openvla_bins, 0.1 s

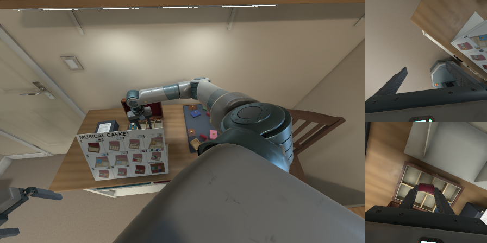R -245 47 813, 0 62 78, -94 28 -22, 52. L -550 349 462, 0 61 79, 64 -60 47, 128. Base. Head -50 52. Camera 770, 0 -61 -79

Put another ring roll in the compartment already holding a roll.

120 134 127 129 135 137 80 128 128 128 128 128 128 255 128 128 128 128 128
